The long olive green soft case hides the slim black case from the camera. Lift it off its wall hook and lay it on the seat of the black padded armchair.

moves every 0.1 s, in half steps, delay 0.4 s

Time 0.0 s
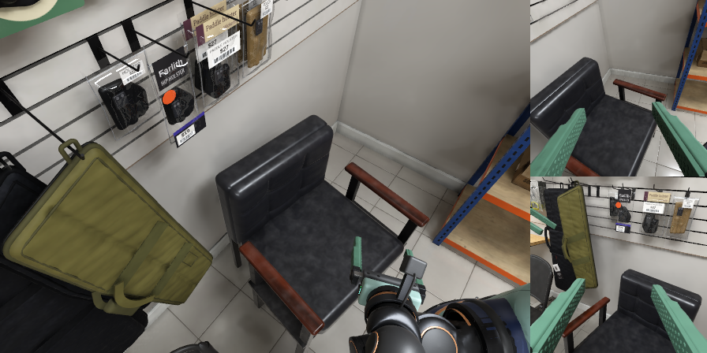C552 R642639355405516526526499596080e747680322 L552640318525550583596500471080e513667231

hold
L494492509502502498500
L485480523504504493500
L472468545507506487500
L460460563511506486500
L449458579514506482500
L437460593517504479500
L426466599523500476500
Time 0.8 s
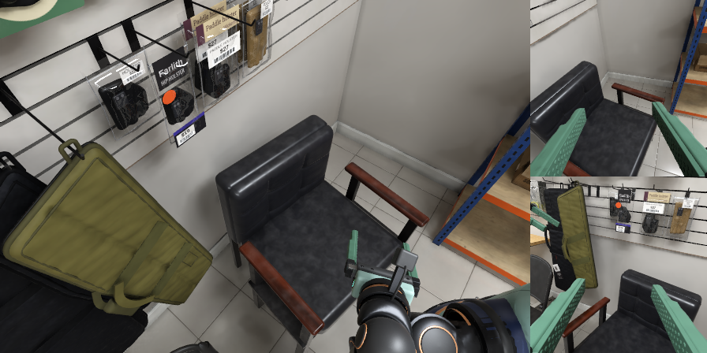C552 R642639355405516526526499596080e747680322 L549637322528547584595497469080e512666233

L421472596528496475500
L412482588532488474500
L408494579536480473500
L403502561536470473500
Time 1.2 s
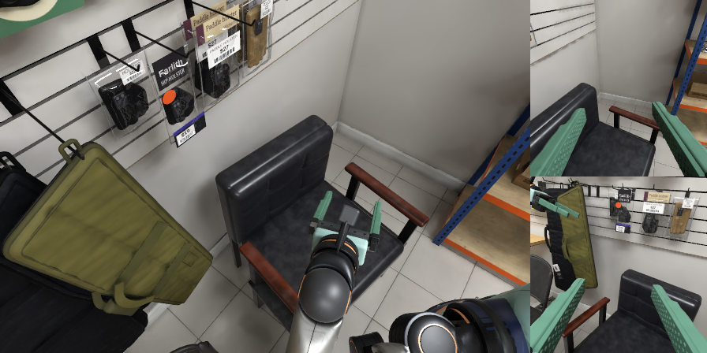C552 R642639355405516526526499596080e747680322 L537629341538533587593487465080e506662240

L407508542534464476500
L411512524529462479500
L408514511524458483500
L411512504519458488500
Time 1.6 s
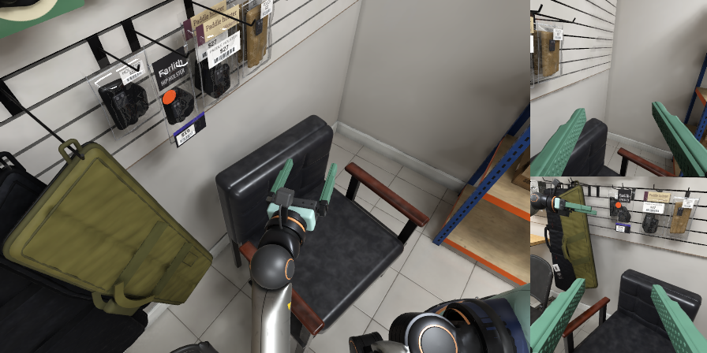C552 R642639355405516526526499596080e747680322 L517627360532504595593477470080e504664244

L423506498516462491500
L427504497511464494500
L428502503507460497500e505396505
L425498509504456501500e497404526
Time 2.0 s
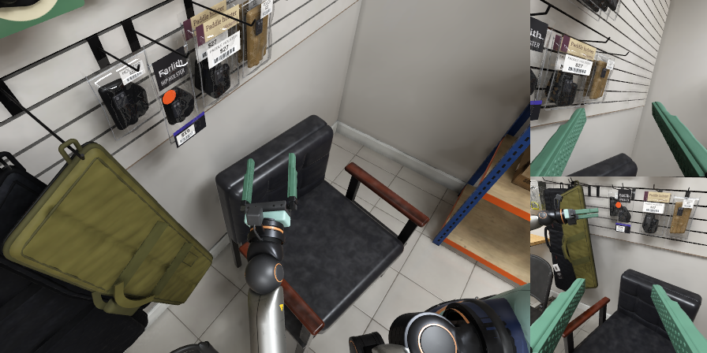C552 R642639355405516526526499596080e747680322 L497630365501483598594468493080e507666239

L425498515500454500500e491416545
L430496520498452502500e483432562
L440496522495448503500
L445496519496448501500
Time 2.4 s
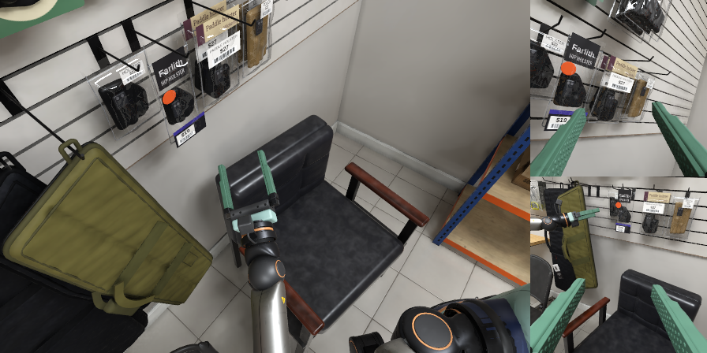C552 R642639355405516526526499596080e747680322 L481631365473475593592465518080e508648237

L450494512494448499500
L458490505492448498500
L462488494491450494500
L465486480492452490500e474540564
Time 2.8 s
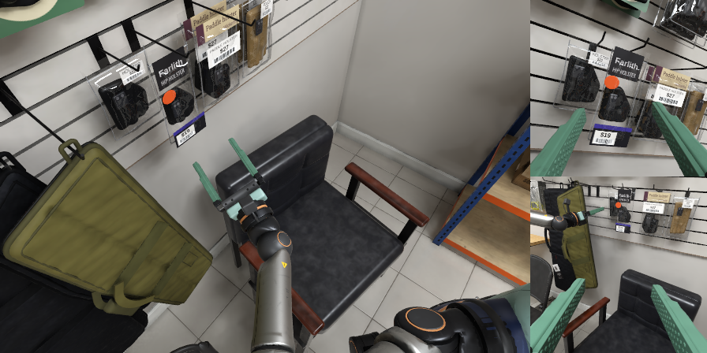C552 R642639355405516526526499596080e747680322 L467629369442476578580468550080e505633250

L464480468492456488500e485526554
L461476461493458484500e497490542
L462470459494460480500
L468458469495464474500
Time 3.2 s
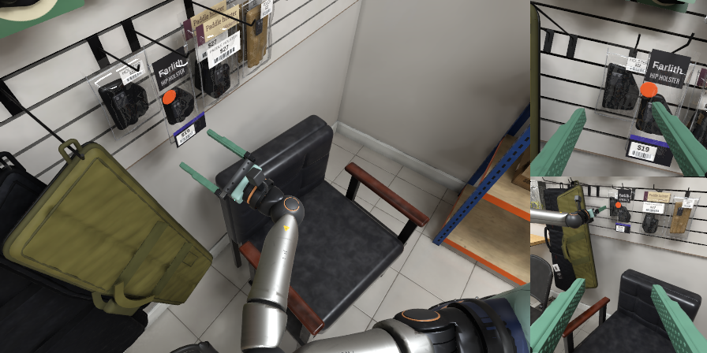C552 R642639355405516526526499596080e747680322 L458628370416483552555469578080e498638266

L472448476499464467500e542398544
L467446473502466464500e546410544
L461450463502468462500e540434541
L455458452504472462500
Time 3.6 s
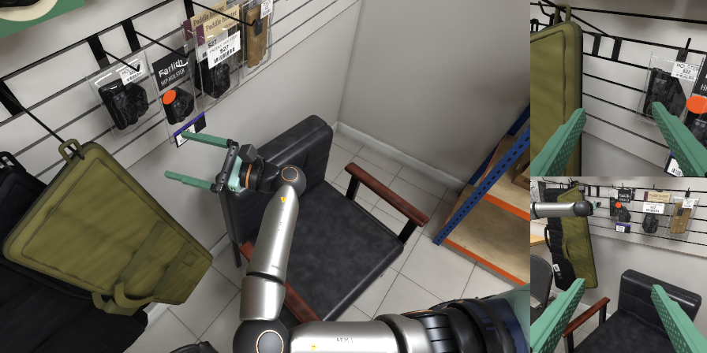C552 R642639355405516526526499596080e747680322 L449623361403498524523469592080e497636276

L454466445505476466500
L462474449505482475500
L473484462506488481500
L486492479504494491500
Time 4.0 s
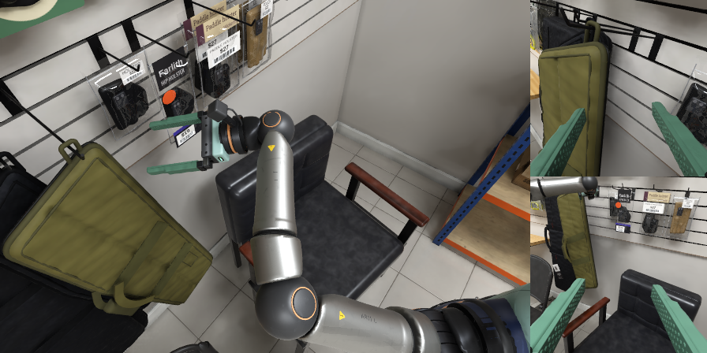C552 R642639355405516526527499596080e747680322 L441611354403525499490466594080e506617285

hold
hold
L500500500
L498502500
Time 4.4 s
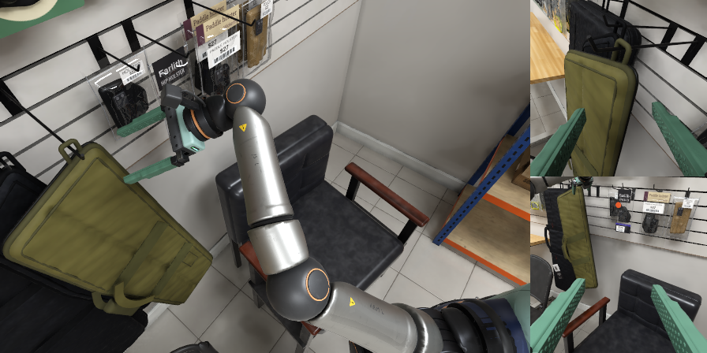C552 R642639355405516526526499596080e747680322 L434606344410543489473466590080e510613290

L482512496
L467524493
L451534490
L445536488
L443534490500498500500
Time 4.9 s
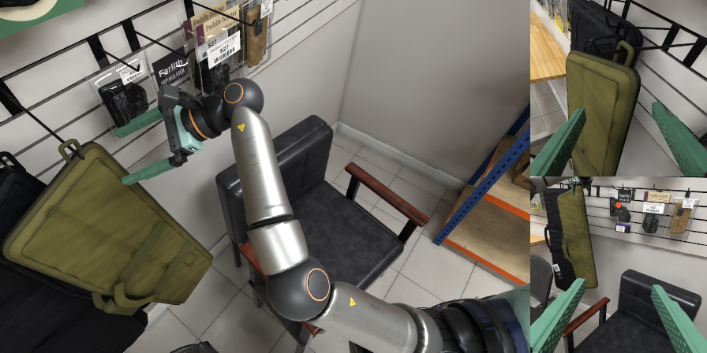C552 R642639355405516526526499596080e747680322 L434606344410542489473465590080e510612290

L446528493
L456522497
L466516497
L482508498
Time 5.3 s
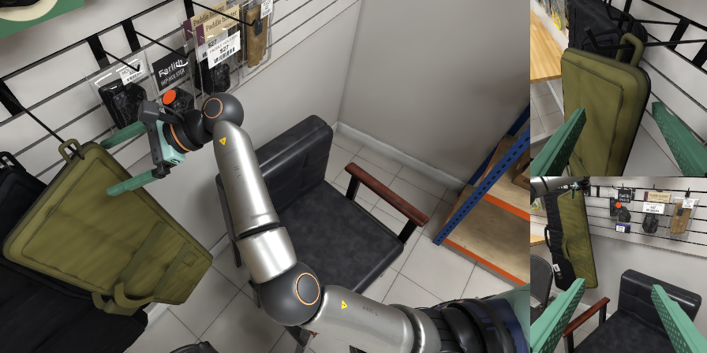C552 R642639355405516526526499596080e747680322 L425613342410542489473465590080e506617289

hold
hold
L500500500500502500460
L500500500500502500460
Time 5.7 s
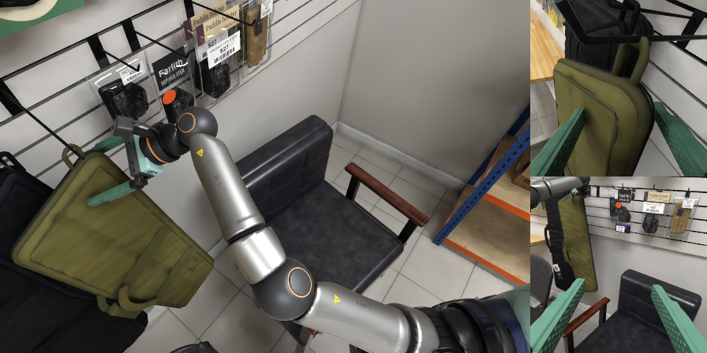C552 R642639355405516526526499596080e747680322 L415618340410542488472465590079e505620292

L500500500500500500460
L500498502500500500490
L500500502500500500490
L500500502500500500490
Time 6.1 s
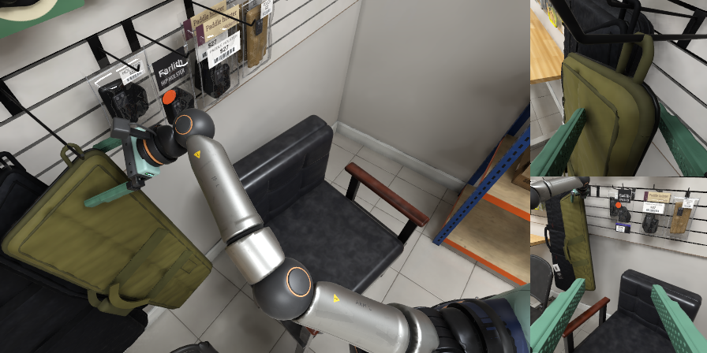C552 R642639355405516526526500596080e747680322 L414618340410542488472466590075e505620292

L500498500500500500490
L500498502500502500490
L500498502500502500490
L500498502502502502490
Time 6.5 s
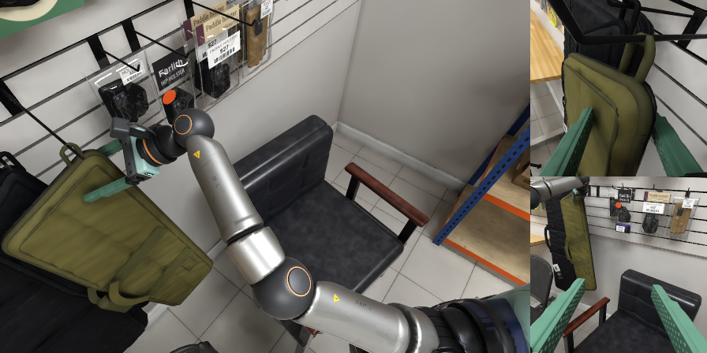C552 R642639355405516526526499596080e747680322 L414618340410542488472466590057e505620292

L502498502502502502490
L502498500500500500490
L502496500500500500490
L508482500500502502490
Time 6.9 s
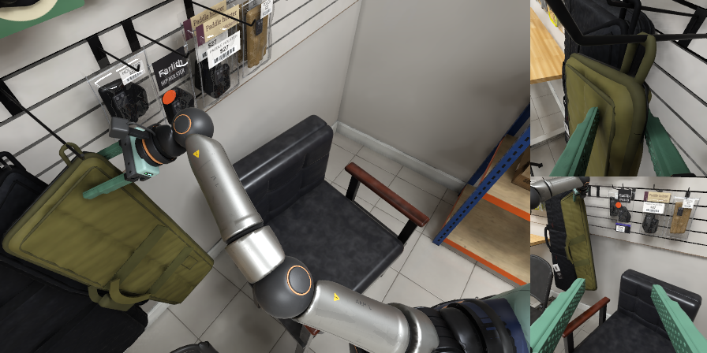C552 R642639355405516526526499596080e747680322 L414618340411543488471466590046e505620293

L516470493502502502490
L532466482502502502490
L547466473502502502490
L553468464502500502490
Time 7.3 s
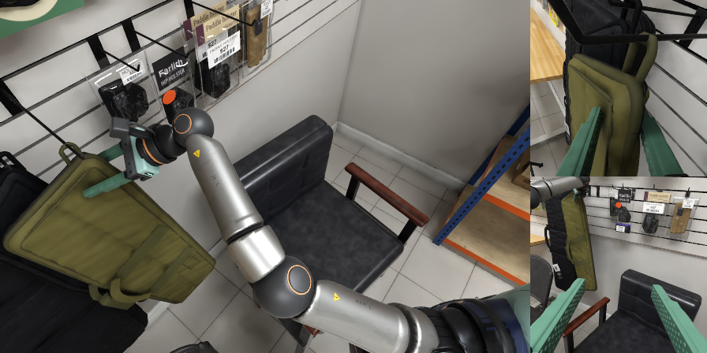C552 R642639355405516526526499596080e747680322 L414618340411543487471466590039e505620293

L555462461502500502490
L560450459502500502490
L564440460502498502490
L567436465502498502490
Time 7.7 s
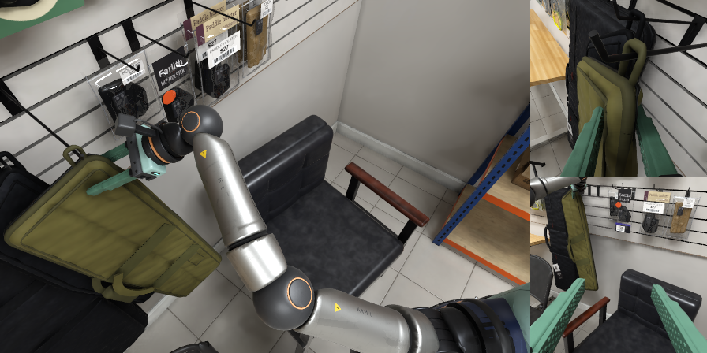C552 R641639355405516526526500596080e747680322 L420614337410543488472466590033e505618287

L565444471502500502490
L554458477502500500490
L549464482502498498490
L541470488502498500490
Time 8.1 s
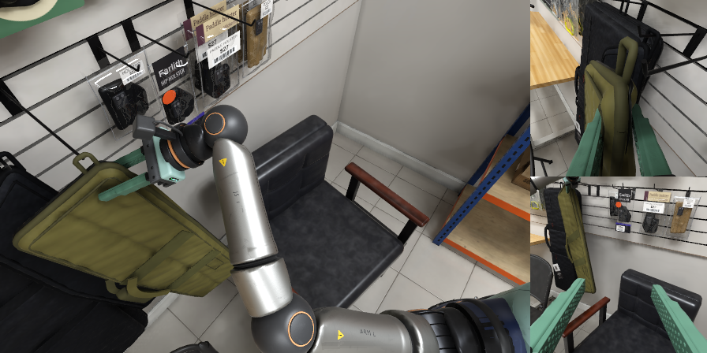C552 R641639355405516526526499596080e747680322 L431607329410543488472467590027e506617278

L530480494502500500490
L515490497502500500490
L506494499502500500490
L504494501502500500490
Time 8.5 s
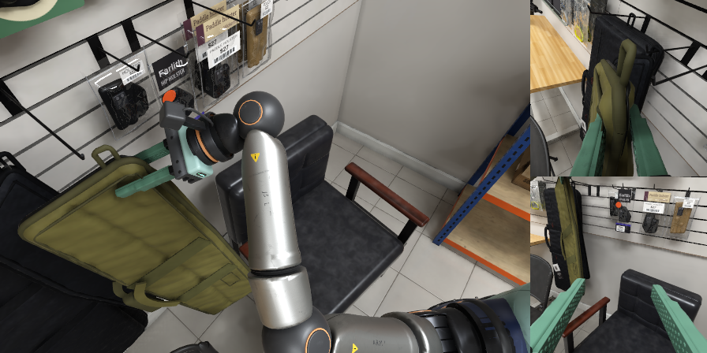C552 R642639355405516526526499596080e747680322 L443597324411543488472466590023e509613274

L502494500502500502490
hold
hold
L504494499
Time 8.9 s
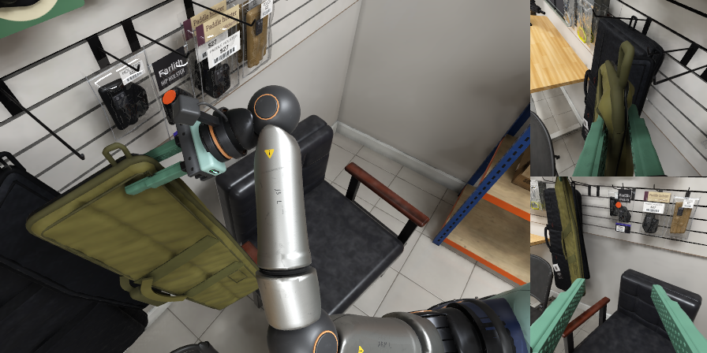C552 R642639355405516526526499596080e747680322 L447595323411543488472466590020e510611273

hold
hold
hold
hold
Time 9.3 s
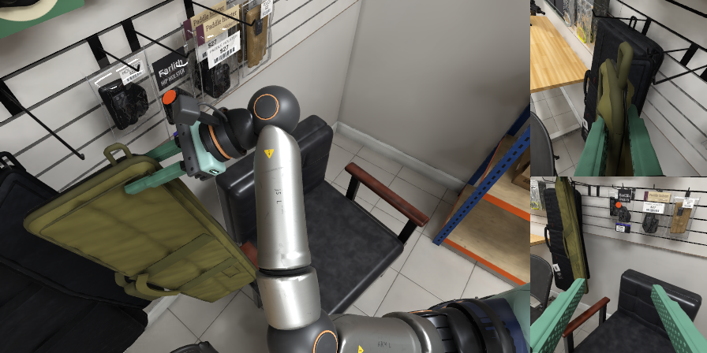C552 R642639355405516526526499596080e747680322 L446595323411543488472466590018e510612273

hold
hold
hold
hold
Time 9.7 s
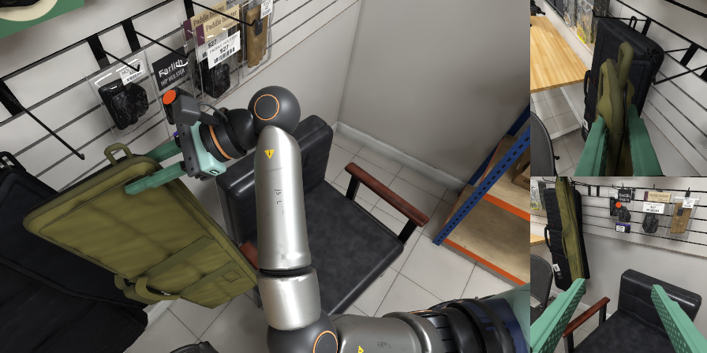C552 R642639355405516526526499596080e747680322 L447595323411543488472466590018e510612273

hold
hold
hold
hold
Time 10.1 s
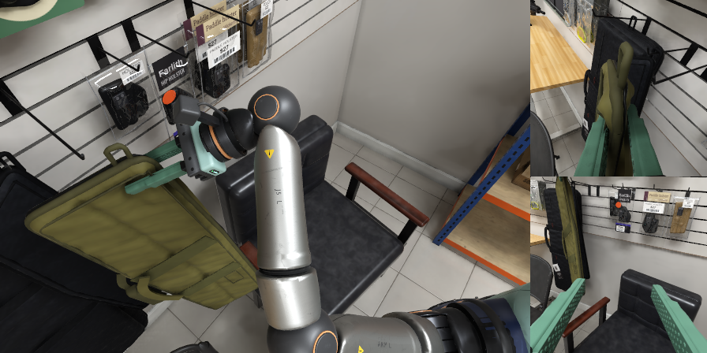C552 R642639355405516526526499596080e747680322 L447595323411543488472466590018e510612273

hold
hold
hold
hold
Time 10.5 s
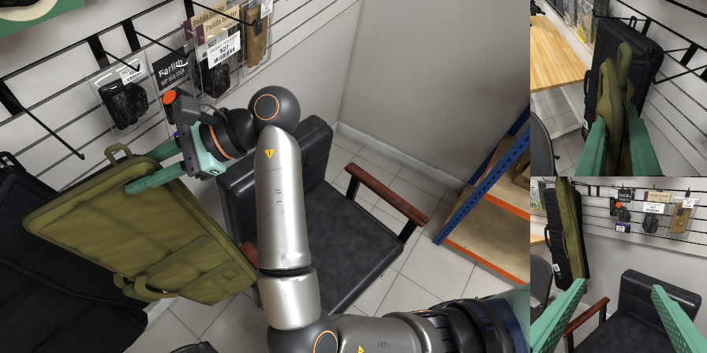C552 R642639355405516526526499596080e747680322 L447595323411543488472466590018e510612273

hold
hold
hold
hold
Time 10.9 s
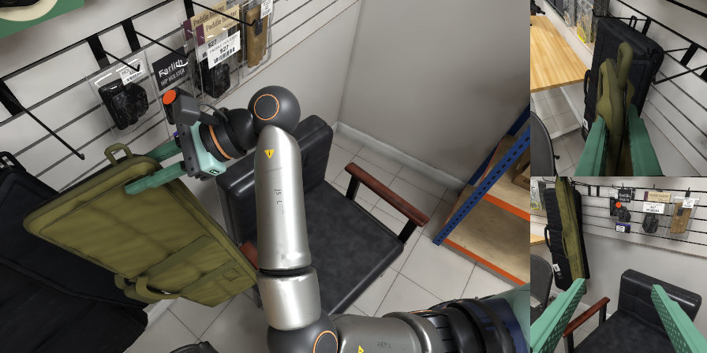C552 R642639355405516526526499596080e747680322 L447595323411543488472466590018e510612273

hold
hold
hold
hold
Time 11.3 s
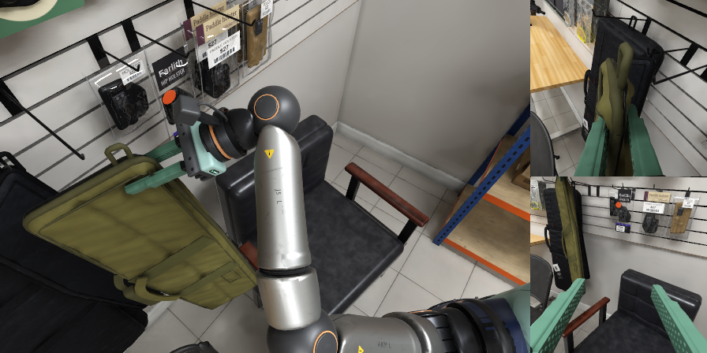C552 R642639355405516526526499596080e747680322 L447595323411543488472466590018e510612273

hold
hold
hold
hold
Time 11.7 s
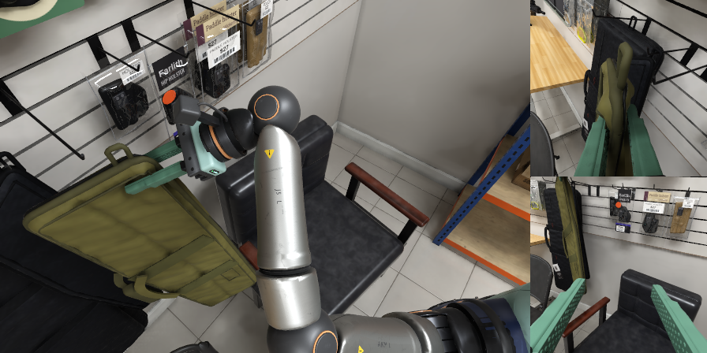C552 R642639355405516526526499596080e747680322 L447595323411543488472466590018e510612273

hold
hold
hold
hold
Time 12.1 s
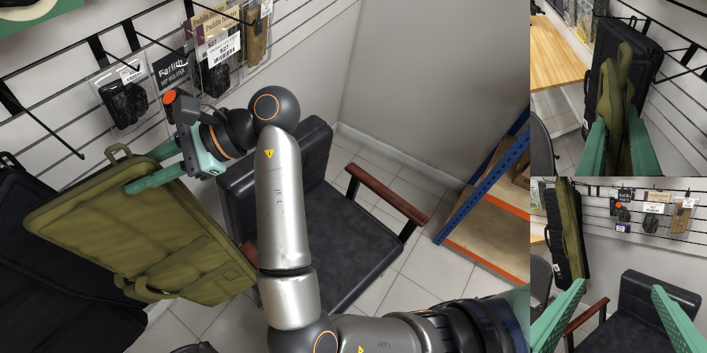C552 R642639355405516526526499596080e747680322 L447595323411543488472466590018e510612273

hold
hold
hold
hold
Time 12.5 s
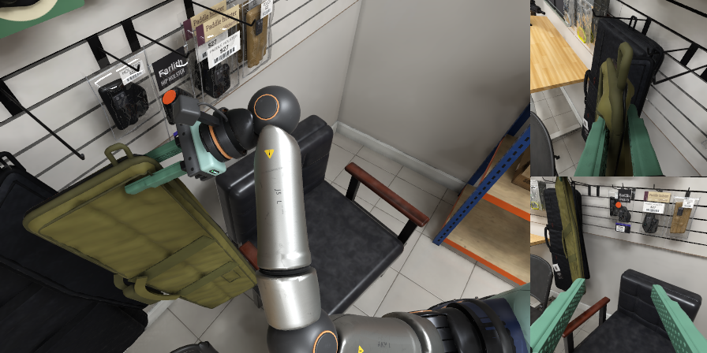C552 R642639355405516526526499596080e747680322 L447595323411543488472466590018e510612273

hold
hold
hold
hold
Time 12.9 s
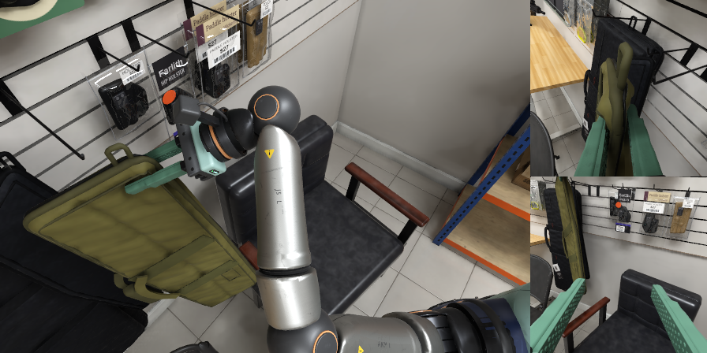C552 R642639355405516526526499596080e747680322 L447595323411543488472466590018e510612273

L511486496504502503500
L520476492505504505500
L534464485505506507500e513488476
L543456480506506509500e518486473
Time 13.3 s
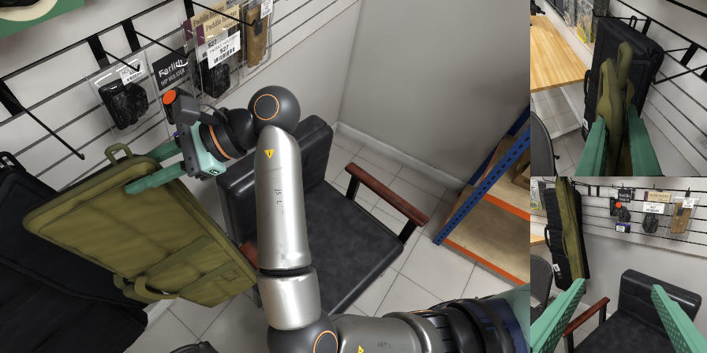C552 R642639355405516526526499596080e747680322 L447595323411543488472466590018e510612273

L556446479508508512500e518486471
L566440479508510512500
L577436484505512513500
L587438494503516513500
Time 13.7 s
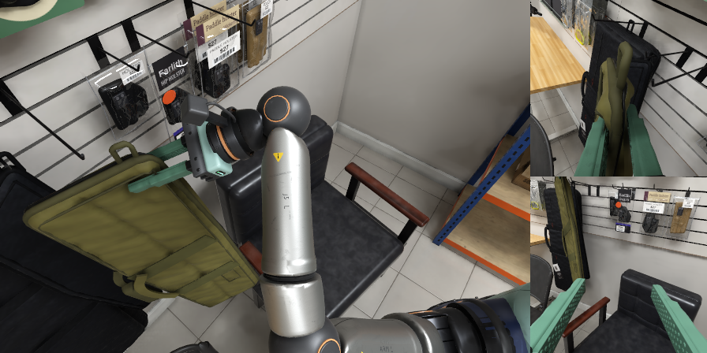C552 R642639355405516526526500596080e747680322 L450592322409541491475464590018e511611270

L590448517501520513500
L587462541498522512500
L579482564492526509500
L571498580489528506500
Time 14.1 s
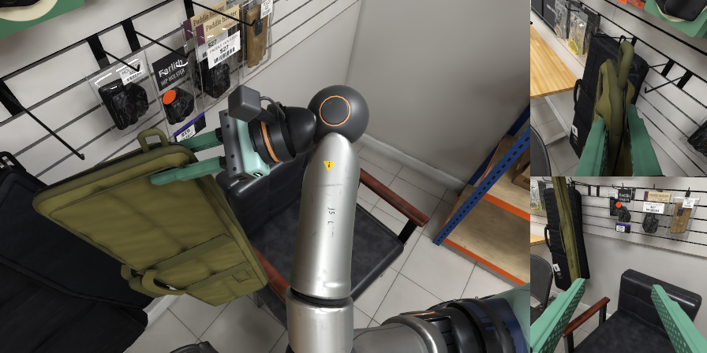C552 R642639355405516526526499596080e747680322 L464580318406534500485459590018e516607264

L562514587485528501500
L554522583482528496500
L545522577480528496500e500494541
L538518573482528498500
